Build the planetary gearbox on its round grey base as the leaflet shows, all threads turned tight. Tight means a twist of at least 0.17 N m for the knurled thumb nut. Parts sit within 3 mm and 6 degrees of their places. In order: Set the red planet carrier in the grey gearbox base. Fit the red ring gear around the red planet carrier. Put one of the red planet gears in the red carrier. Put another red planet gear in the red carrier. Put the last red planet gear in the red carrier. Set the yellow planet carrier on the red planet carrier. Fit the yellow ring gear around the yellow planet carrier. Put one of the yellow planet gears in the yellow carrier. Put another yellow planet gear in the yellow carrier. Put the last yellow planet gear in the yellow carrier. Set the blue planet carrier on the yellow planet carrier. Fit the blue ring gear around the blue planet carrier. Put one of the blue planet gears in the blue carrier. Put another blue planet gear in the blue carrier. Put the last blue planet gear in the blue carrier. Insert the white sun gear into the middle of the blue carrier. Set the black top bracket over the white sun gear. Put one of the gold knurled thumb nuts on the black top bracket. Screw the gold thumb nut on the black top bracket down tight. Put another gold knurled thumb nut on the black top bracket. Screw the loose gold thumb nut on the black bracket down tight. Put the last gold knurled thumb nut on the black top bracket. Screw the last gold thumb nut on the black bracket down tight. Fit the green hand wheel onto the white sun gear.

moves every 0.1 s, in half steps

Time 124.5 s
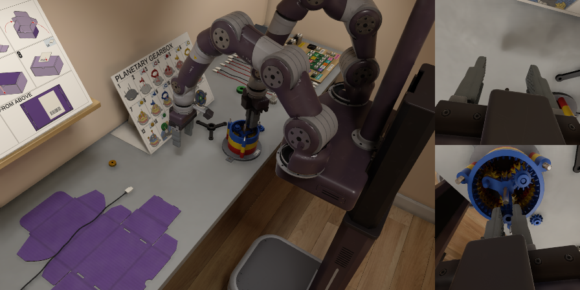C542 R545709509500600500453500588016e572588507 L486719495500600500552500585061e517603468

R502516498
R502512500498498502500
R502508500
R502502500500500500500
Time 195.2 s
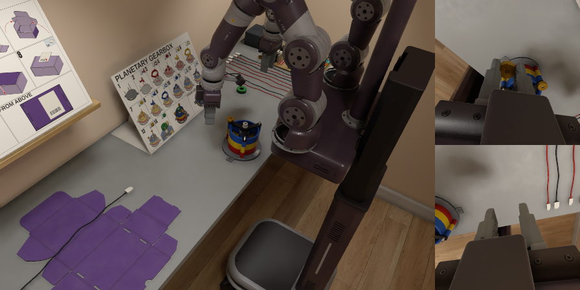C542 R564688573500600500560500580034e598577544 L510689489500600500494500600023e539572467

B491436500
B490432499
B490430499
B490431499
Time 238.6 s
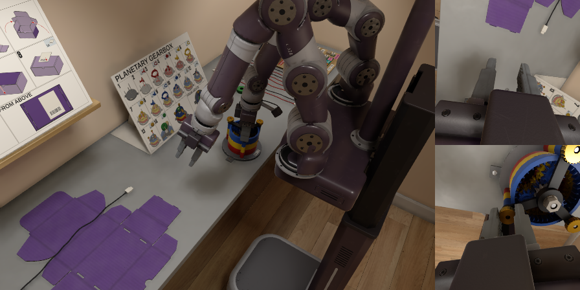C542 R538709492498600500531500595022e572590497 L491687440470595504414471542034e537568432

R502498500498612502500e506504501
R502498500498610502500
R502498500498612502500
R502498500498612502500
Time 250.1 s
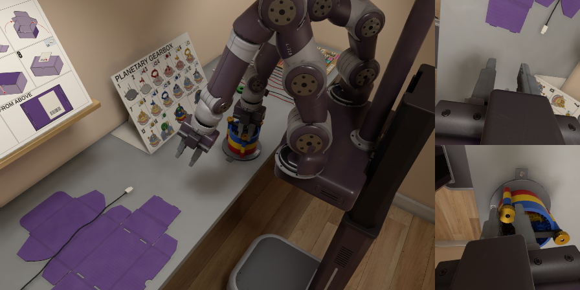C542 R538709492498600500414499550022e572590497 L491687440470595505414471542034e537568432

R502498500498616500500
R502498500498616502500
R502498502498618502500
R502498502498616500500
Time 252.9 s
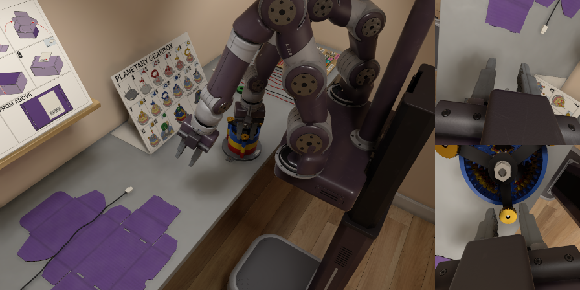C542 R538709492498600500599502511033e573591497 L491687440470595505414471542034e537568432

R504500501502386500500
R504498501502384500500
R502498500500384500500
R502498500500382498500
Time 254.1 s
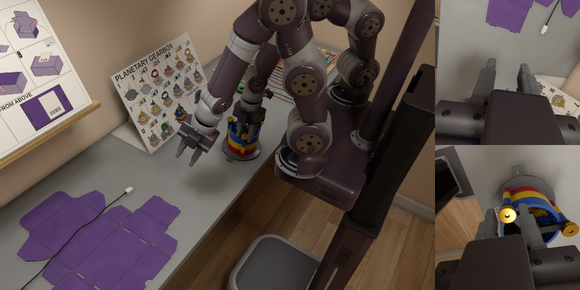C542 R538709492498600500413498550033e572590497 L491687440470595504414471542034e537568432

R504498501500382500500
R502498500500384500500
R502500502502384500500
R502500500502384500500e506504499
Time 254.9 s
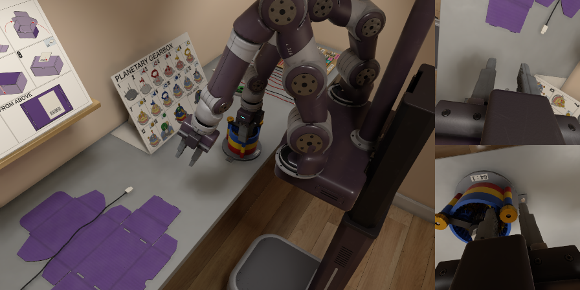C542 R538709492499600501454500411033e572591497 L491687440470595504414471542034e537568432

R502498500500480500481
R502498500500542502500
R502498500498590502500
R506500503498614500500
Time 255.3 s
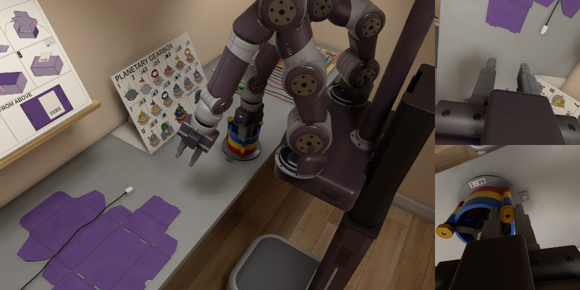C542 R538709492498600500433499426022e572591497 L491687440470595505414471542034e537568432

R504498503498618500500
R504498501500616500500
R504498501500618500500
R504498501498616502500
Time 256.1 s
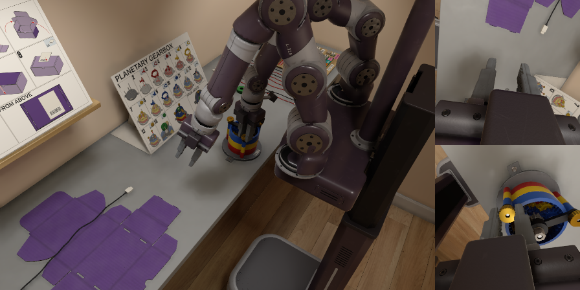C542 R538709492498600500441499581022e572591497 L491687440470595505414471542034e537568432

R502498502498616502500
R502498502498616502500
R502498502500616502500
R502498502498618502500
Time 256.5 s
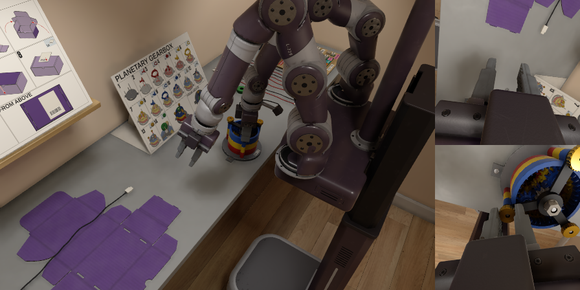C542 R538709492498600500510500599022e572591497 L491687440470595505414471542034e537568432

R502498502498618502500
R501498504498618502500
R501498504500618500500
R501498504500616502500
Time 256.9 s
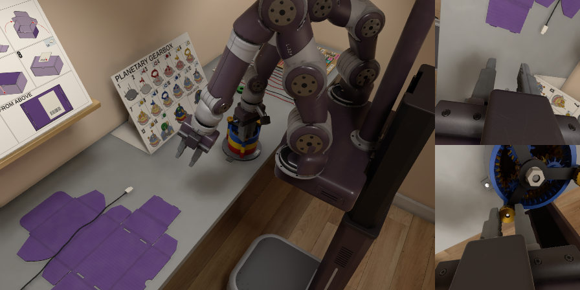C542 R538709491498600500586501550022e572591497 L491687440470595505414471542034e537568432

R501498504500618502500
R503498505498618502500
R503498505498618502500
R503498505500618500500
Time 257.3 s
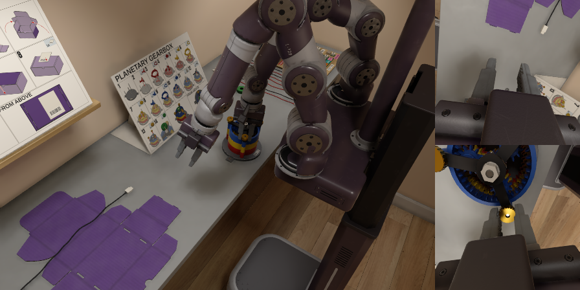C542 R538709491498600500595502469022e572591497 L491687440470595505414471542034e537568432

R503498505500616500500
R503498505500616500500
R503498505500610500500
R505498505500572500500
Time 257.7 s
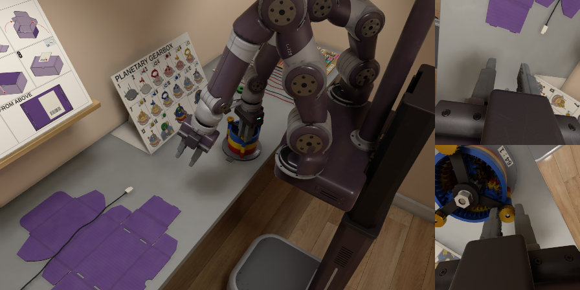C542 R538709491498600500546501411022e572591497 L491687440470595505414471542034e537568432

R505498505500530500490
hold
hold
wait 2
R505498505502456500511
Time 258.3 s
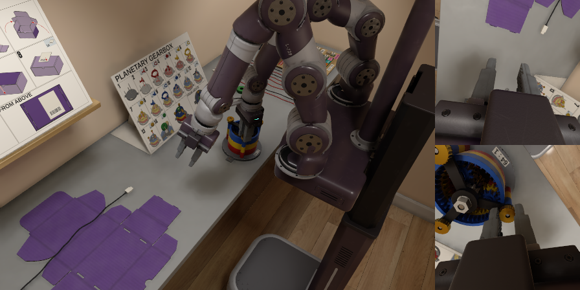C542 R538709491498600500540501409022e572591497 L491687440470595505414471542034e537568432

R505498505502412498500
R502496502502392500500e506502501
R500498498500392500500
R502498498500392500500
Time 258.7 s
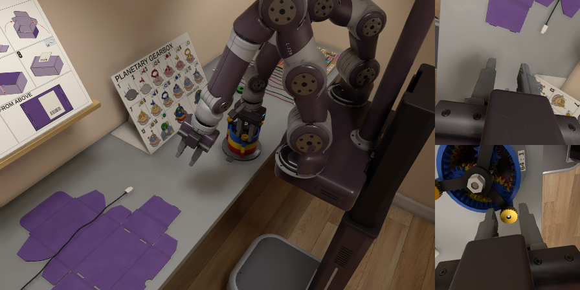C542 R538709492498600500584502446033e573591497 L491687440470595504414471542034e537568432

R502498500502390498500
R502498500502392500500
R502500500500390500500
R504500501500392498500
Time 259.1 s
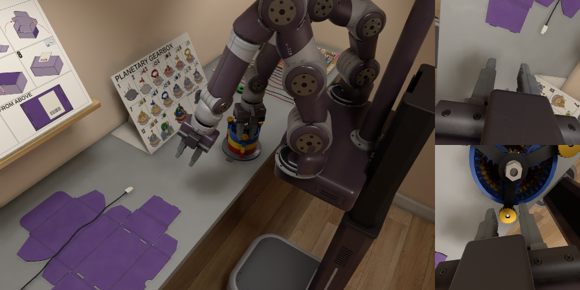C542 R538709492498600500595502530033e573591497 L491687440470595504414471542034e537568432

R504498503502392498500
R502498500502394500500
R502498500500392500500
R502500500500390500500
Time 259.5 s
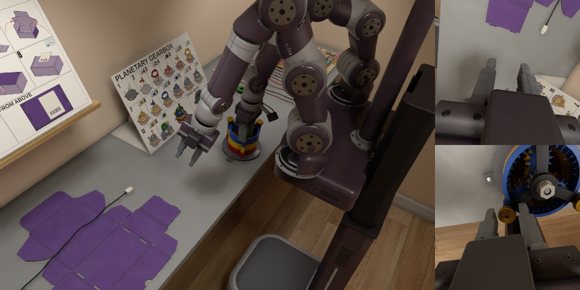C542 R538709492498600500547501588033e573591497 L491687440470595504414471542034e537568432

R502500500500392500500
R502498500502392500500
R502498500502390500500
R502498500502392500500
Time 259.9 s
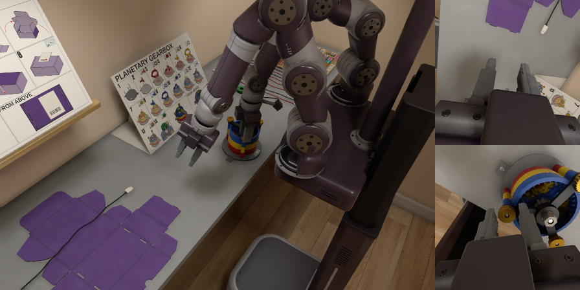C542 R538709492498600500481500598033e572590497 L491687440470595504414471542034e537568432

R504498501502392500500
R504498501502392500500
R502500500500392498500
R502500500500392498500
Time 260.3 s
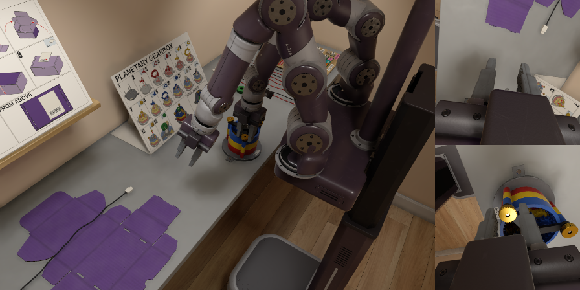C542 R538709492498600500413499549033e572590497 L491687440470595504414471542034e537568432

R502498500502390500500
R502498500502392500500
R502498500500400500500
R504498503500436500500
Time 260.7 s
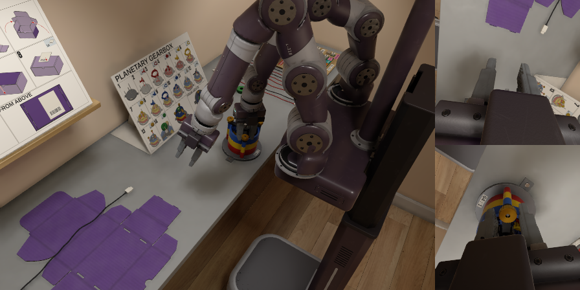C542 R538709492499600500403499475033e572590497 L491687440470595504414471542034e537568432

R504498503500482500481
R502498500500540500500
R502500500500584502500
R504500501500606502500
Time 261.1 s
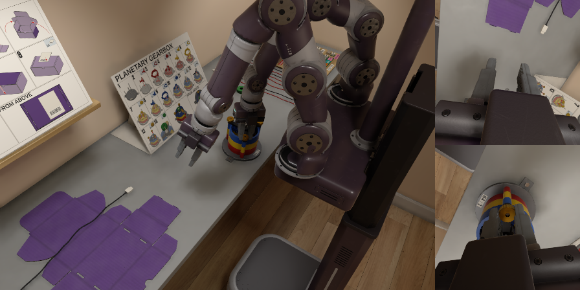C542 R538709492498600500400498493022e572590497 L491687440470595504414471542034e537568432

R504498501498610500500
R502498500498610500500
R502498500498608502500e506504501
R502498500500610502500
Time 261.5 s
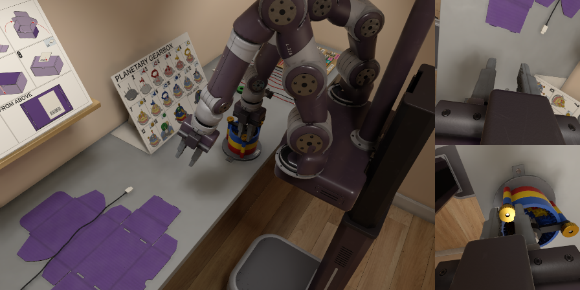C542 R538709492498600500425499566022e572590497 L491687440470595505414471542034e537568432

R502498500500610502500
R500498500498610500500
R500498502498612502500
R500498502498610502500
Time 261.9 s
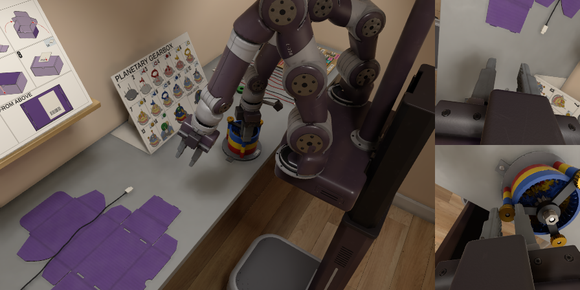C542 R538709492499600500484499599022e573591497 L491687440470595505414471542034e537568432

R500498502498612502500
R499498504498610502500
R499498504500610502500
R501498504500612502500
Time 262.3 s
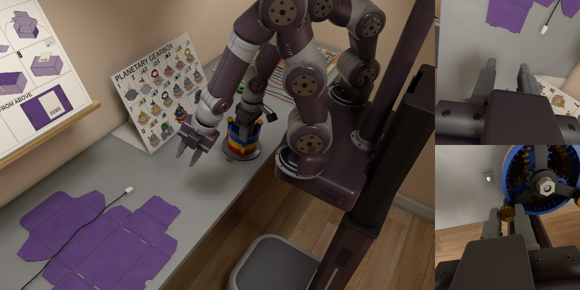C542 R538709491498600500567501574022e572591497 L491687440470595505414471542034e537568432

R501498504500610502500
R501498506500612502500
R501498506500612500500
R503498505498614500500
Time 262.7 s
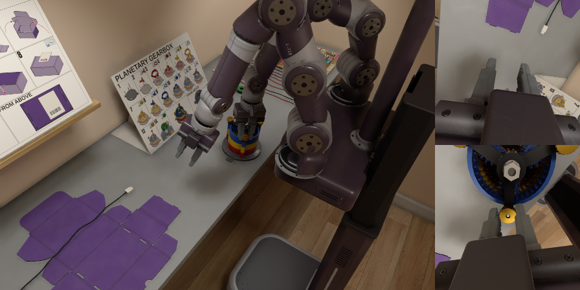C542 R538709492498600500600502507024e572591497 L491687440470595504414471542034e537568432

R504498501500614502500
R502498498500614502500
R502498498500606502500
R502498500500568500500
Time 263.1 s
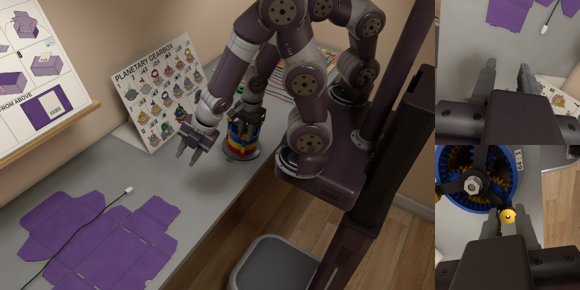C542 R538709492498600500581502441024e573591497 L491687440470595504414471542034e537568432

R502498502500528500500
hold
hold
R502498502500518502500
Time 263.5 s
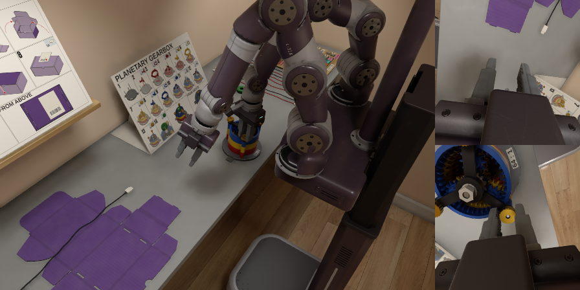C542 R538709492499600500567501426024e572591497 L491687440470595505414471542034e537568432

R502498502500530502500
R502498500500524500500
R500498500500510500500
hold
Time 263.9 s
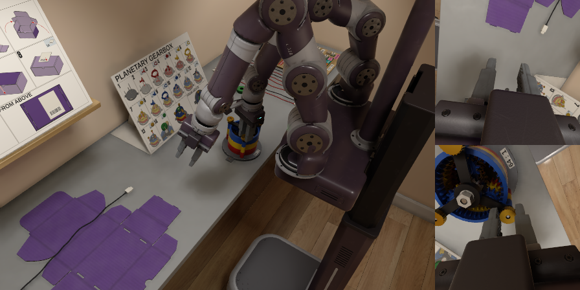C542 R538709492499600501556501417023e573591497 L491687440470595504414471542034e537568432

hold
R500498502500500502511
hold
R502500500500500500500
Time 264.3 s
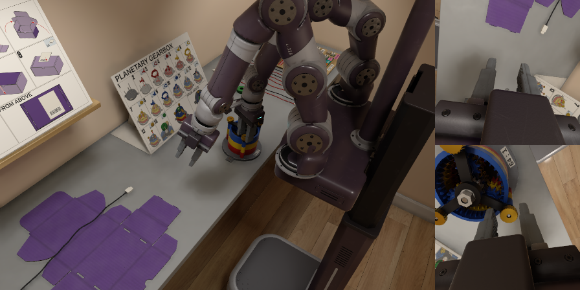C542 R538709492498600500556501417034e573591497 L491687440470595504414471542034e537568432

hold
R504486501
R504464501500500498500
R505454523500496498500
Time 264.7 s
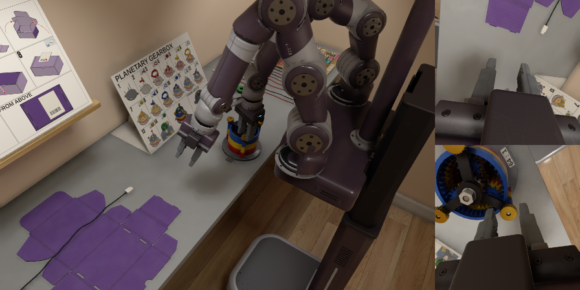C542 R538706492499600500555501417034e574589497 L491687440470595504414471542034e537568432

R507460562500488498500
R509476599498480498536
R510492621498476498500
R510506629500474498500
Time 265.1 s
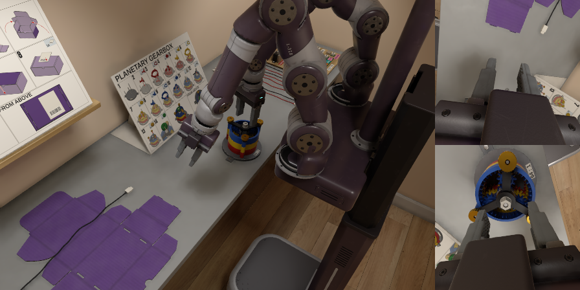C542 R539700509500600499565499424071e578585507 L491687440470595505414471542034e537568432

R512516633502474500500
R512522633502474500500
R512528631502472500500
R510534629502472500500
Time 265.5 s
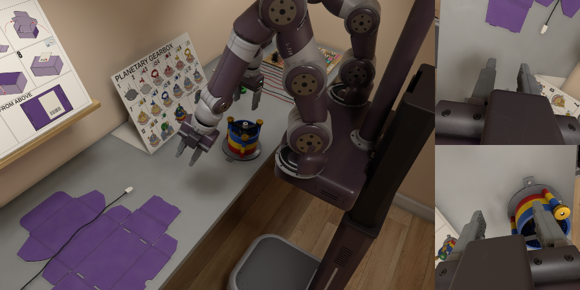C542 R541704533500600499576499436070e576589522 L491687440470595505414471542034e537568432

R510536631502474500500
R510536629502474500500
R510536629504472501500
R511536627504474501500
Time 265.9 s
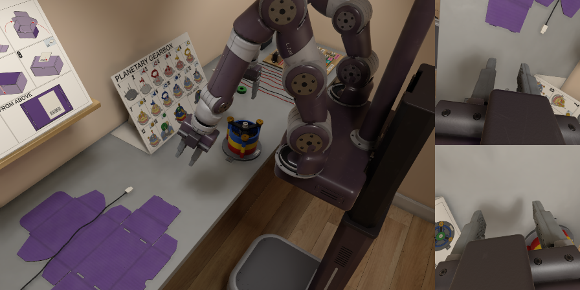C542 R543712563500600499589499454070e574598539 L491687440470595505414471542034e537568432

R510536629502474500500
R511536627502474500500
R510534619502476500500
R509528599502480500500
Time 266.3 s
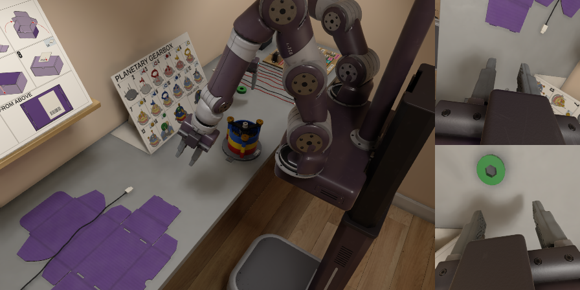C542 R544719589501600499596499470070e575610554 L491687441470595504414471542034e537568432

R507520574502484502500
R505512545504490503500
R503504521
hold
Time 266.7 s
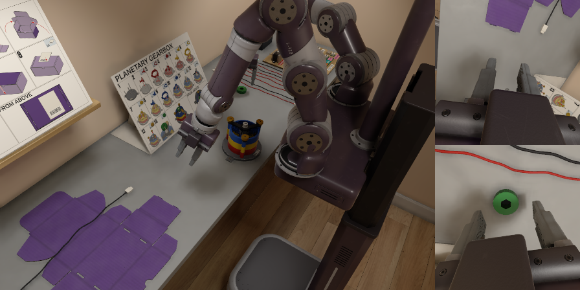C542 R545723600500600500598500478070e576617560 L491687441470595504414471542034e537568432

hold
hold
hold
hold
R500498498
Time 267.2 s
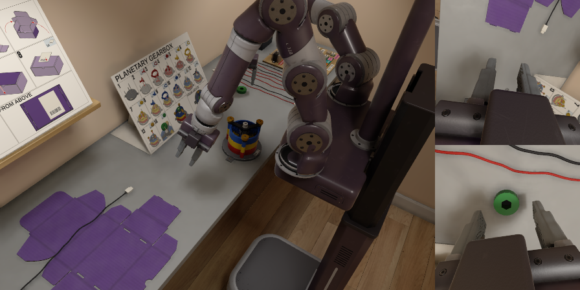C542 R545723600500600500598500478070e576617560 L491687441470595504414471542034e537568432

R498498498
hold
hold
R502498498
R502502498500500500488
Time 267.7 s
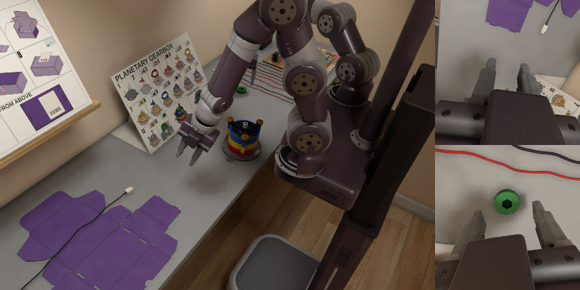C542 R545723600500600501598500478070e576617560 L491687440470595504414471542034e537568432

R500514498498502500500
R500530498498506500500
R500538498500508500500
R500538498
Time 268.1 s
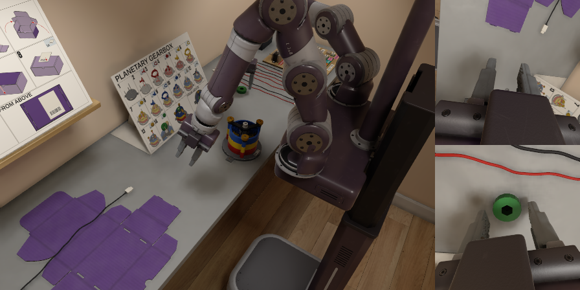C542 R545729599500600500597500474058e575621561 L491687441470595504414471542034e537568432

R500532498500502500500
R501526496
R500514498
R500502500502500500477
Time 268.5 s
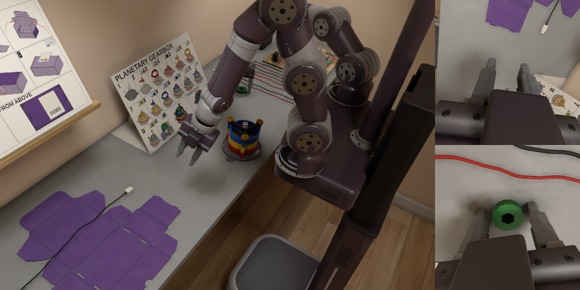C542 R544734599500600499596499474058e574626562 L491687440470595504414471542034e537568432

R502498498
hold
R502498498
R500494498
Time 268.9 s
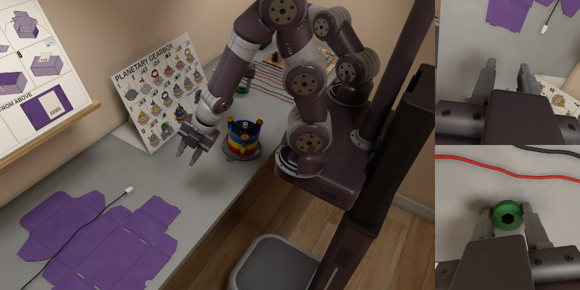C542 R545734599500600500596500474043e574626562 L491687440470595504414471542034e537568432

R501478492500500500492
R499460478500498500500
R499450443500494500500
R496450408500488500500
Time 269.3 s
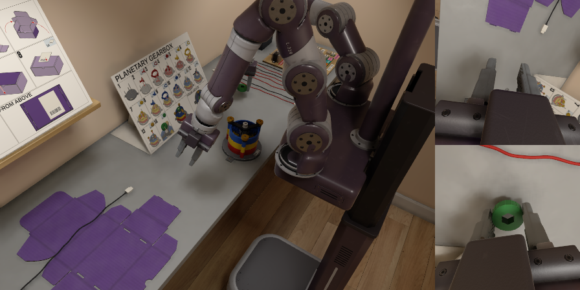C542 R544726592500600501597500476043e574618558 L491687441470595504414471542034e537568432

R496452384498486500500
R495452374498486500500
R495452372498486500500
R493452372498486500500
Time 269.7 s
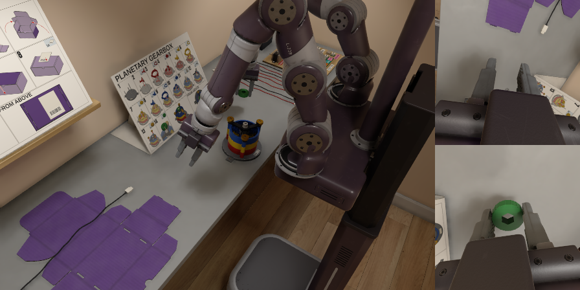C542 R543717567500600501599500486043e573603544 L491687440470595504414471542034e537568432

R495454372496484499500
R495454372496484497500
R495454374498486498500
R493452373498486500500
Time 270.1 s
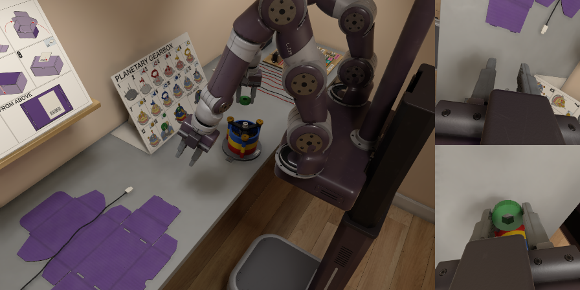C542 R541707541501600501600500497043e574592527 L491687440470595504414471542034e537568432

R495454372498484500500
R495458374498486500500
R497466378498486500500
R497476390496488499500
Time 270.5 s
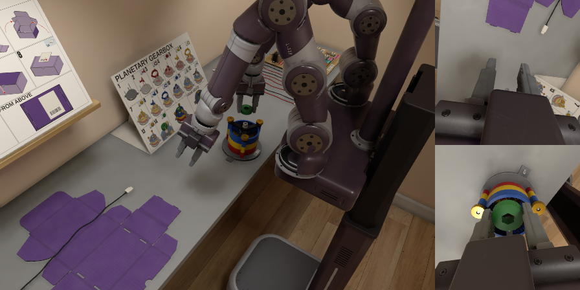C542 R540700518500600502600500506043e578585511 L491687440470595504414471542034e537568432

R498500421496492499500
R499522455
R501522482498498500500
hold
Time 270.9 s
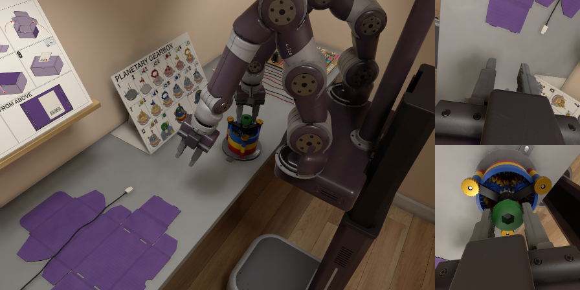C542 R539702507501600500600499510043e576586506 L491687440470595504414471542034e537568432

hold
hold
hold
hold
R502500500
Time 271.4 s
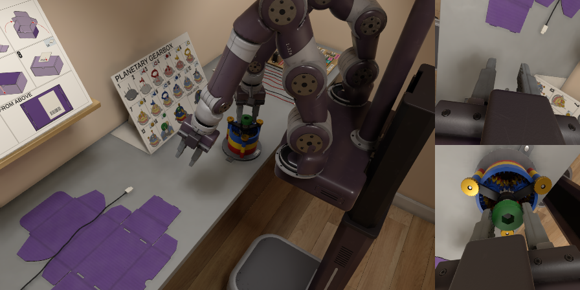C542 R539702506501600500599499510043e576586506 L491687440470595504414471542034e537568432

hold
hold
hold
R502502502498500488500
R500506502498500475500
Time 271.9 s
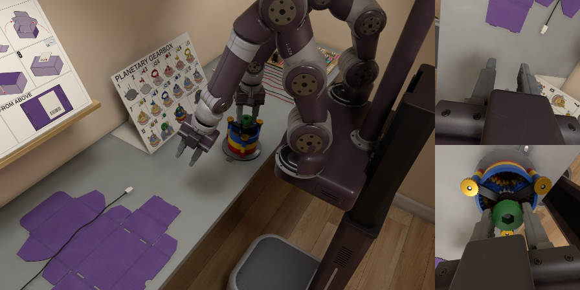C542 R539702507502600500599499510043e575587506 L491687440470595504414471542034e537568432

R495508503497500469500
R496508501497500469500
R498506502499500482500
R502506500
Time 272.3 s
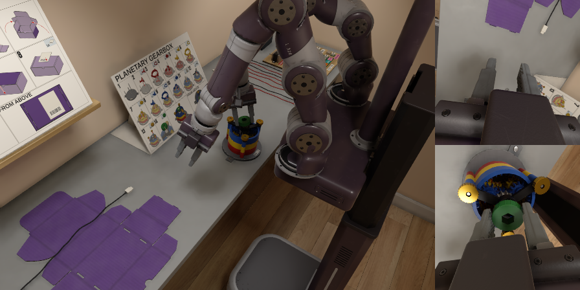C542 R538705507523597497597477510043e566593507 L491687440470595504414471542034e537568432

R510504500500500500500
R514500498
R512498498
R508500499
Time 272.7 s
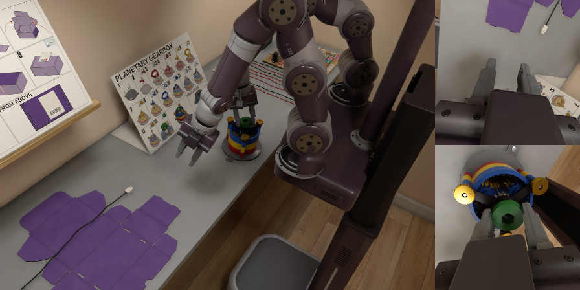C542 R539705507523597498597478510043e566593507 L491687440470595504414471542034e537568432

R508500501500500502500
R508502501501500506500
R508502501502500514500
R506504499503500523500
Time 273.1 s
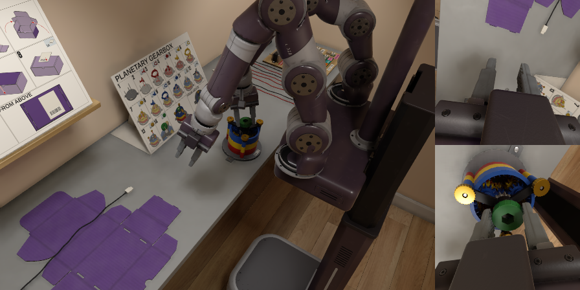C542 R539706507517599498598483510043e568591506 L491687440470595504414471542034e537568432

R504504499502500527500
R502502500502500525500e533490497
R502500500500500516500
hold
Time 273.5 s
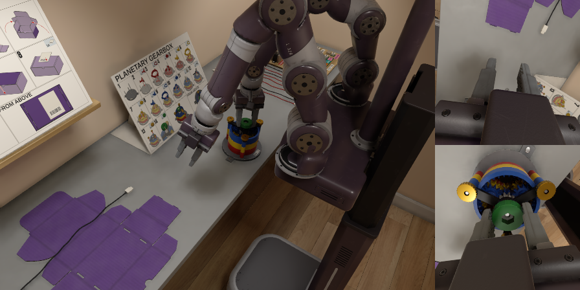C542 R539706507500600500599500510043e574589506 L491687440470595505414471542034e537568432

hold
hold
R500506500502498500500
R500512500502496500510
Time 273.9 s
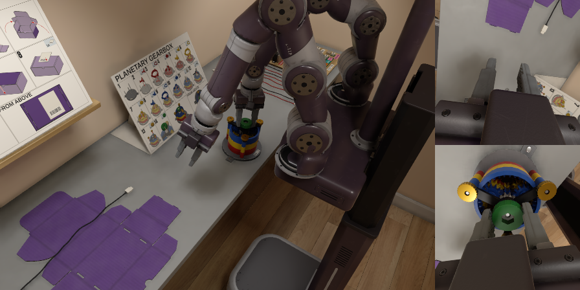C542 R539707507500600500599500510043e574589506 L491687440470595504414471542034e537568432

hold
hold
hold
R504496501
R504480501
